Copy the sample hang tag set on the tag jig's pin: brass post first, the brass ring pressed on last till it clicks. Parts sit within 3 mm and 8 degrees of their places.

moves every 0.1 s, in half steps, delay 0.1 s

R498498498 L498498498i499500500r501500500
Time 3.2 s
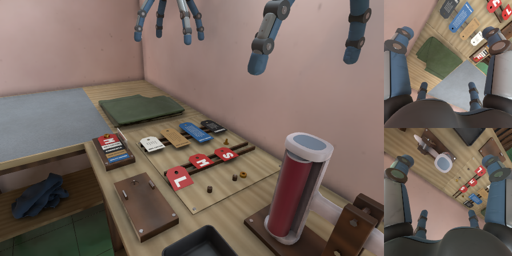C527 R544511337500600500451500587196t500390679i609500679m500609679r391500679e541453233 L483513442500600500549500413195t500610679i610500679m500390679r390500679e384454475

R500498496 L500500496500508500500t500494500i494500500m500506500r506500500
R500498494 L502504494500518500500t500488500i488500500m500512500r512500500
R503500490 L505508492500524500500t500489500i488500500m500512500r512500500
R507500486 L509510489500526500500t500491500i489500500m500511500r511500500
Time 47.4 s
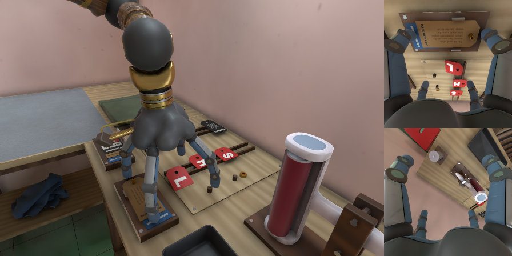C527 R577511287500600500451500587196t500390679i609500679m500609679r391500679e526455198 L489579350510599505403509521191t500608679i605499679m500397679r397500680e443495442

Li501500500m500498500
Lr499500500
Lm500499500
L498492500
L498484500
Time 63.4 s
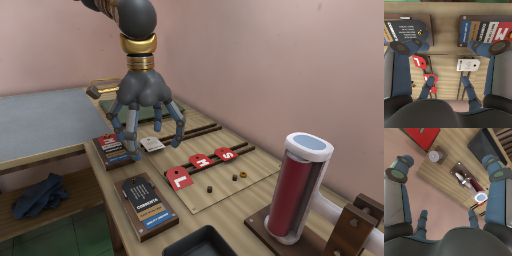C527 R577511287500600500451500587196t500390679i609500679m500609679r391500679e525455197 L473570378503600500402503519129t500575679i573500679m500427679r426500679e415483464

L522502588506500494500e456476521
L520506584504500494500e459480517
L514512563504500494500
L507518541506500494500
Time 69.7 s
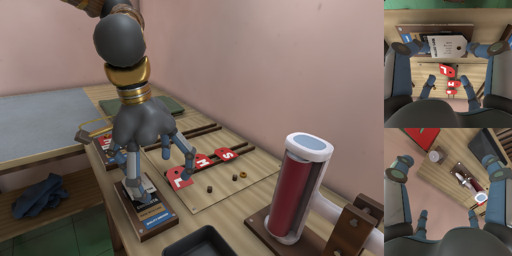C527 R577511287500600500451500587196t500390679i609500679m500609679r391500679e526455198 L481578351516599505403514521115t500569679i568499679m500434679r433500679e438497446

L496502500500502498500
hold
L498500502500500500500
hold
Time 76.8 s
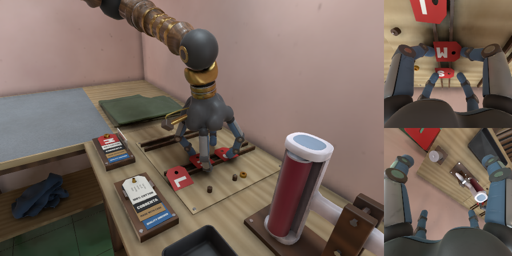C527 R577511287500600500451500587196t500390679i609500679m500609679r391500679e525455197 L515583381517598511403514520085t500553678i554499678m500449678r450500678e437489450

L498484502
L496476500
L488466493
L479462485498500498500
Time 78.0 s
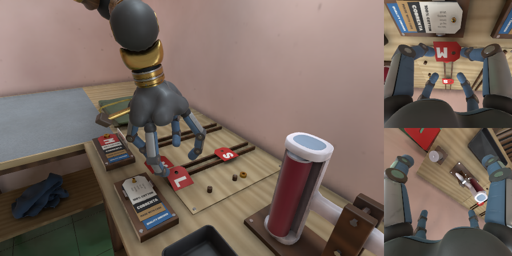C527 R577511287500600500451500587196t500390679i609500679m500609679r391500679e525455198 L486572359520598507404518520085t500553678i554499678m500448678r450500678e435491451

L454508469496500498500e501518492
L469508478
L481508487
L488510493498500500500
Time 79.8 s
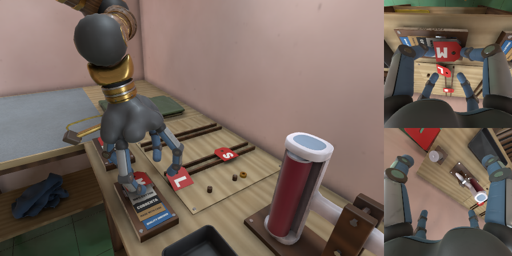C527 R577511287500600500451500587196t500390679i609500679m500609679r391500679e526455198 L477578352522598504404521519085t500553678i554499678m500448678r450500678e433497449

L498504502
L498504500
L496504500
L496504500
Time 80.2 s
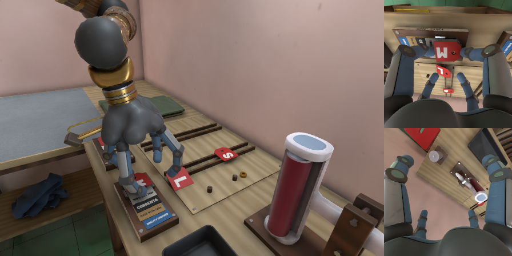C527 R577511287500600500451500587196t500390679i609500679m500609679r391500679e526455198 L477579353522597504404521519085t500553678i554499678m500448678r450500678e433498449

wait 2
Lt500499500
Lt500499500i499500500
Lt500501500i501500500
Lt500502500i502500500m500498500r498500500
Lt500503500i503501500m500497500r497500500
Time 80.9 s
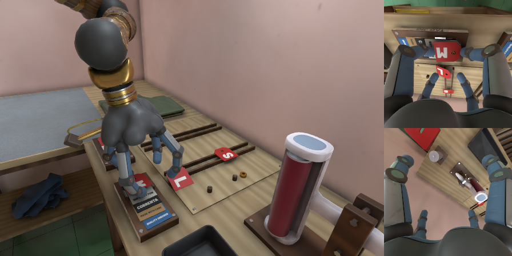C527 R577511287500600500451500587196t500390679i609500679m500609679r391500679e526455198 L477579353522598504404521519085t500553678i554499678m500448678r450500678e433498449

L498500502t500503500i503501500m500496500r496500500
Lt500507500i506501500m500494500r492500500
Lt500509500i508501500m500493500r492500500
L498500500t500509501i509501501m500494501
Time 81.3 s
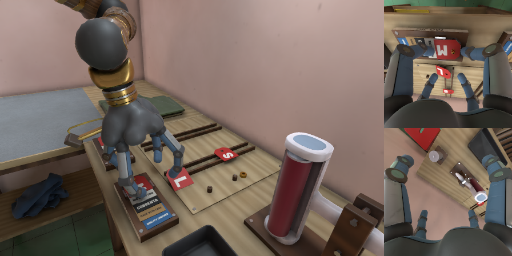C527 R577511287500600500451500587196t500390679i609500679m500609679r391500679e526455198 L477579353522598504404521519092t500556678i557499678m500444678r445500678e433498449

L498500500t500508501i507501501r496500501
Li505500500
L498494502t500506501i504500500r499500500
L498488502t500499500
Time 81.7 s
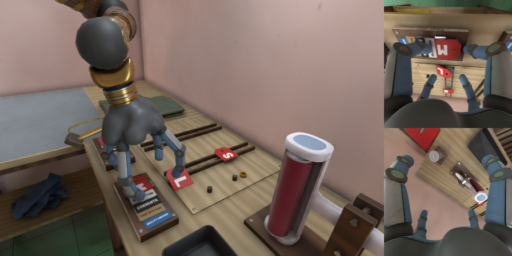C527 R577511287500600500451500587196t500390679i609500679m500609679r391500679e526455198 L477579353521598504404520519106t500564679i564500679m500439679r439500679e433498449

L498480500t500496500i498500501
L498476500i496500500
L500478502i495500500
L500484502
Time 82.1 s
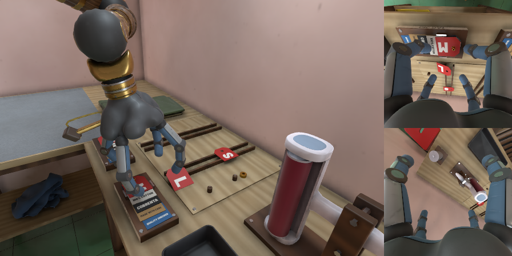C527 R577511287500600500451500587196t500390679i609500679m500609679r391500679e526455198 L477575353522598504404521519104t500563679i565500679m500439679r439500679e433497449

L498490502
L498494500
L498496500
hold
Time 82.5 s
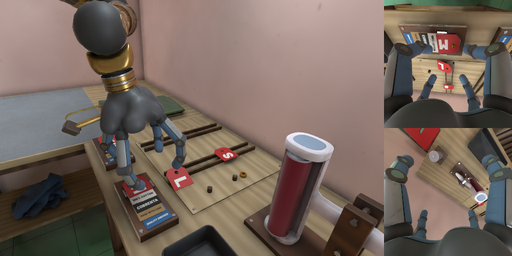C527 R577511287500600500451500587196t500390679i609500679m500609679r391500679e526455198 L477573353522598504404521519104t500562679i562500679m500439679r439500679e433496450

hold
Li501500500r499500500
Lt500507502i511500502m500493502r487500503
Lt500518503i536500501m500477503r464500503
Lt500535503i563500491m500463502r440500493
Lt500536499i567500481m500462498r439500484
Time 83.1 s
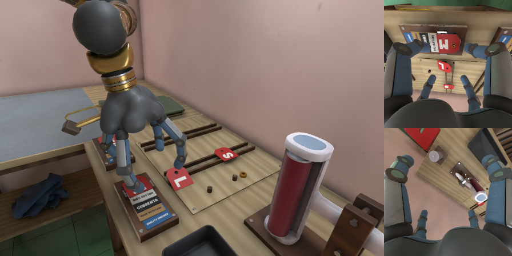C527 R577511287500600500451500587196t500390679i609500679m500609679r391500679e526455198 L477573353522598504404521519119t500569681i574500681m500431681r425500682e434496449

Lt500528497i549500478m500472497r451500477
Li523500486r477500486
Lt500507498i508500493m500494498r487500490
Li505500496m500499499r493500495
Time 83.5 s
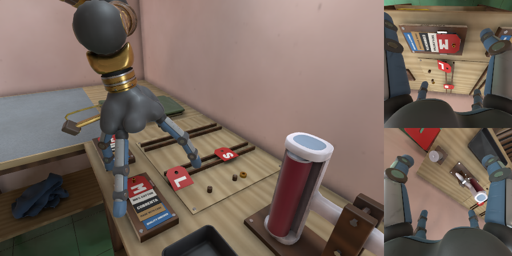C527 R577511287500600500451500587196t500390679i609500679m500609679r391500679e526455198 L477573353522598504404521519195t500607680i641500662m500391680r361500663e434496449

Lt500501499i505500496
Lt500494500m500502500r498500498
L498494502500502500500t500488500m500508500e504488502
L500488502500502502500t500488500m500512500
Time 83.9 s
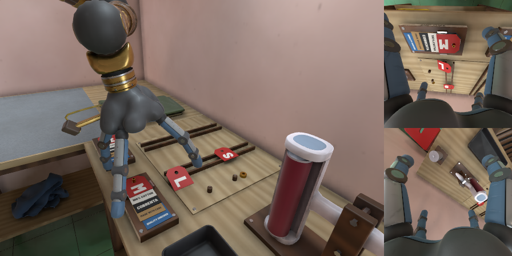C527 R577511287500600500451500587196t500390679i609500679m500609679r391500679e526455198 L477573353522598504404521519195t500608679i645500659m500391679r354500658e434496449

L510488503500504502500t500491500m500511500r497500497
L522490506500504502500t500494500m500511500
L537492509500504504500t500495500m500511500
L551494512500506504500t500495500m500511500
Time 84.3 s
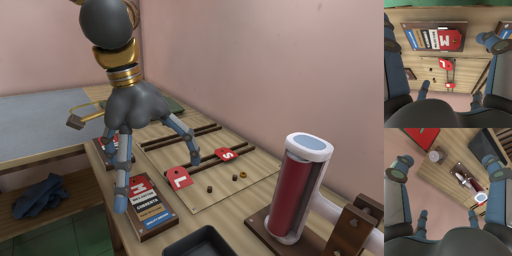C527 R577511287500600500451500587196t500390679i609500679m500609679r391500679e526455198 L480571353520598504404519521170t500595679i644500659m500405679r359500662e435493450

L555496514500508502500t500494500m500511500e514478497
L555496512500508502500t500493500m500511500e516478497
L555498512500506504500t500493500m500512500e519484493
L557498514500508504500t500492500m500512500e519486491
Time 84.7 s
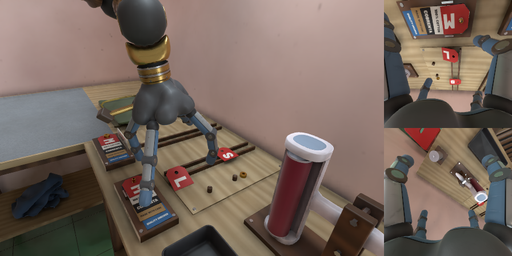C527 R577511287500600500451500587196t500390679i609500679m500609679r391500679e526455198 L492570356517598503405516527149t500587679i644500659m500418679r358500661e439488449

L557498514500508504500t500492500m500512500e519488489
L555498512500508502500t500492500m500512500e519490487
L555498514500508502500t500492500m500512500e521490485
L555498514500508504500t500492500m500512500e523490484
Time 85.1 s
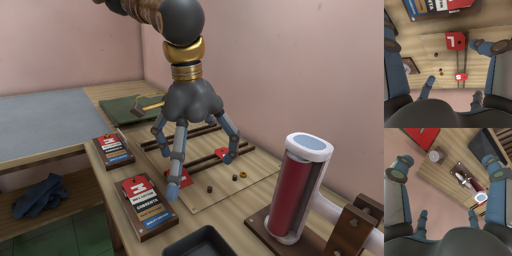C527 R577511287500600500451500587196t500390679i609500679m500609679r391500679e526455198 L506570359514599502406513532125t500577679i644500659m500432679r358500661e443485446

L557498512500510504500t500491500m500512500e525490482
L557498512500510504500t500489500m500512500e525492480
L555500514500508504500t500488500m500513498e526494478
L555502512500508502500t500488499m500513493
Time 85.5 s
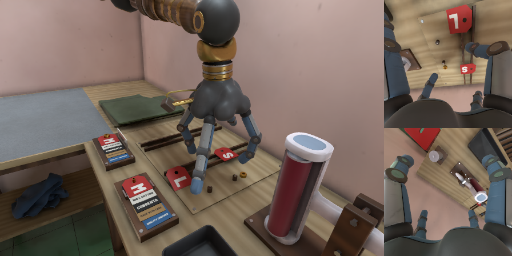C527 R577511287500600500451500587196t500390679i609500679m500609679r391500679e525455198 L519570361510600501408509539100t500566679i644500659m500447679r358500661e449483442

L553510512500508502500t500487499m500512489
L547522511500510504500t500488500m500511487
L536536508500508504500t500489497m500511490
L526544506502508502500t500489492m500511494e518518471
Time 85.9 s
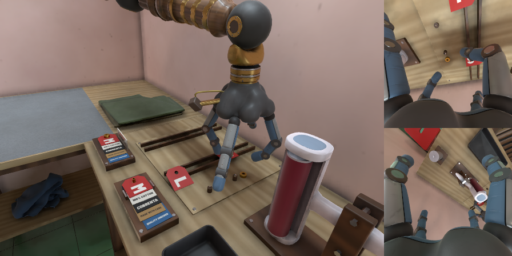C527 R577511287500600500451500587196t500390679i609500679m500609679r391500679e525455198 L531573364506600500411505546068t500551679i644500659m500463668r358500661e454483436

L512538505502508502500t500489489m500511498e513512479
L502528502500506502500t500488487m500506499
L498518500500506502500t500488492m500504500
L496512500500506502500
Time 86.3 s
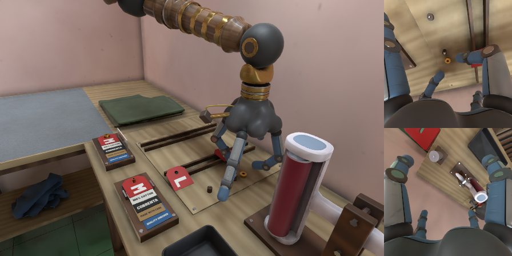C527 R577511287500600500451500587196t500390679i609500679m500609679r391500679e525455198 L535581364503600500414502551042t500536667i644500659m500475663r358500661e457486432

L496508500500506502500t500494499
L498504502500504502500t500496500
L498502502500504500500t500501501
L498500500500504500500t500499497i500500499m500508495r497500497
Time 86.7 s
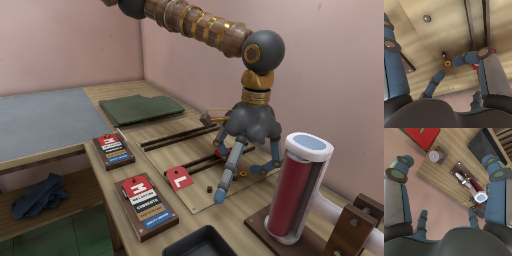C527 R577511287500600500451500587196t500390679i609500679m500609679r391500679e525455198 L535584364500600500416501554031t500526663i644500659m500476663r358500661e457488431

Lt500498499i502500498m500501500r495500496
Li504500497m500499501
Lt500498501i505500496m500496502
Li503500497
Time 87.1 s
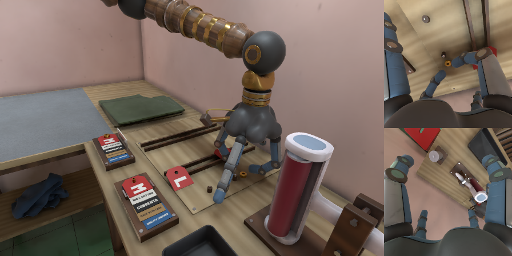C527 R577511287500600500451500587196t500390679i609500679m500609679r391500679e525455198 L535584364500600500417500556027t500525662i643500660m500479662r357500661e457488431

L498500502
L498504502
L498508500
L496516500
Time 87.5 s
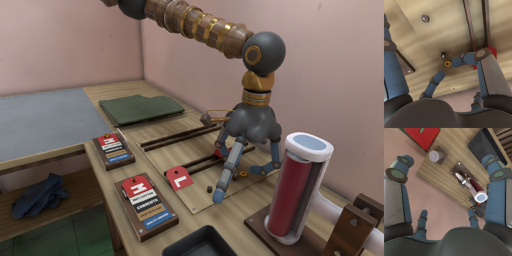C527 R577511287500600500451500587196t500390679i609500679m500609679r391500679e525455198 L535585365500600500417500556028t500524663i646500658m500476663r355500659e457488430

L496520500
L498518502
L498512502
L496506500
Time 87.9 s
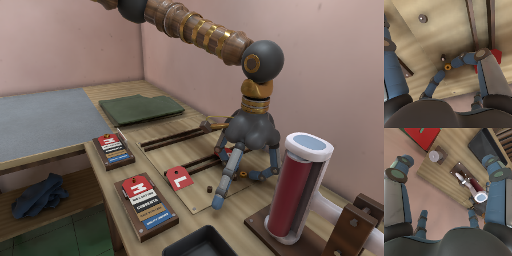C527 R577511287500600500451500587196t500390679i609500679m500609679r391500679e525455198 L535589364500600500417500556028t500524663i646500658m500476663r355500659e457490429

L496504500
hold
hold
Lt500498500m500502500
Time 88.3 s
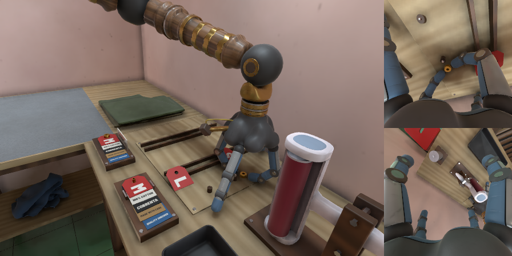C527 R577511287500600500451500587196t500390679i609500679m500609679r391500679e525455198 L535590364500600500417500556028t500524662i646500658m500476662r355500659e457491429

Lt500496500m500504500
hold
Lt500496501m500504501
Lt500496501m500504501
Lt500496500m500505500
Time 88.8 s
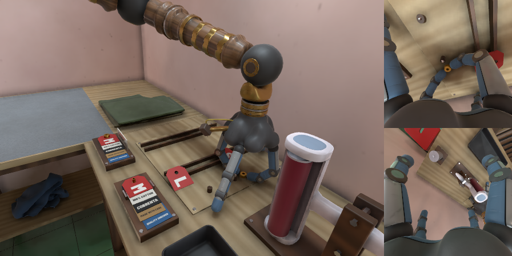C527 R577511287500600500451500587196t500390679i609500679m500609679r391500679e525455198 L535590364500600500417500556020t500519662i646500658m500480662r355500659e457491429

Lt500495500m500505500
Lt500498500m500502500
Lt500499499i498500502m500502498r500500499
Li495500504r502500501
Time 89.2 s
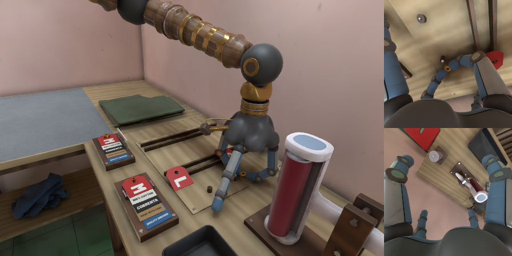C527 R577511287500600500451500587196t500390679i609500679m500609679r391500679e525455198 L535590364500600500417501556012t500515663i646500658m500484663r355500659e457491429

Li493500505r502500502
Li494500505
hold
Li498500502r500500499
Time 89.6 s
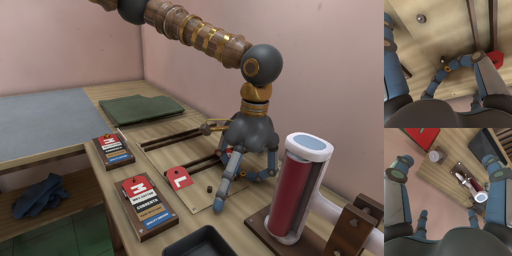C527 R577511287500600500451500587196t500390679i609500679m500609679r391500679e526455198 L535590364500600500417500556013t500516662i639500663m500483662r359500662e457491429

hold
hold
L498494500
L498490500e508490495
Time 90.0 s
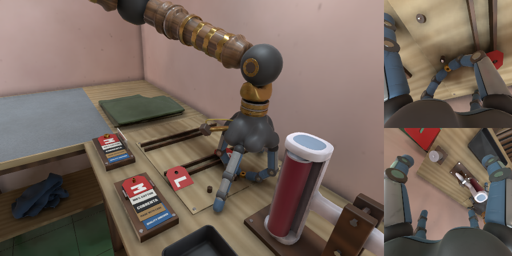C527 R577511287500600500451500587196t500390679i609500679m500609679r391500679e525455198 L535590365500600500417500556013t500516662i638500664m500483662r362500664e457491429

L498482500e508488497
L496474500
L492464499
L482456499
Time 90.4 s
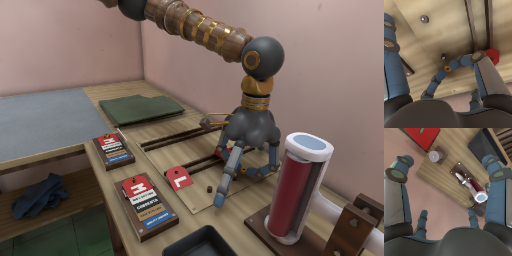C527 R577511287500600500451500587196t500390679i609500679m500609679r391500679e525455198 L535585364500600500417501556013t500516662i638500664m500483662r365500666e457489430

L453456491
L423462483e480486529
L407476482e474490532
L401492481500500502500e472498530
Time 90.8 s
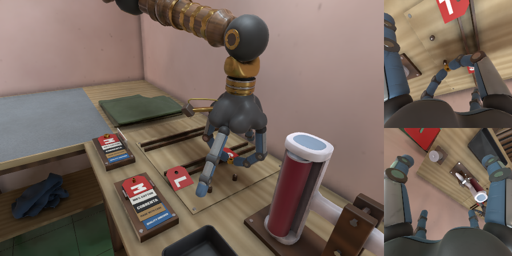C527 R577511287500600500451500587196t500390679i609500679m500609679r391500679e525455197 L523577362501600500417501556013t500516662i638500664m500483662r365500666e454485436

L401500479
L403500477
L401500479e475512518
L401498479e477508518
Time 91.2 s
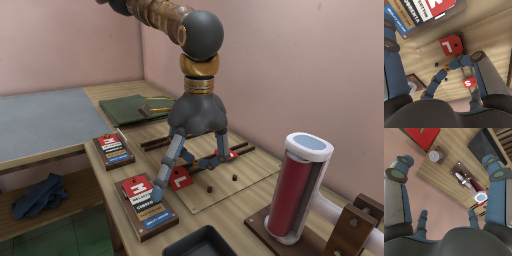C527 R577511287500600500451500587196t500390679i609500679m500609679r391500679e525455197 L501576357501600500417501556013t500516662i638500664m500483662r365500666e446486443

L401500479500500502500e479510515
L403500479i499500501m500501499r495500496e479514513
L411502482e481514509
L425504485e486514505
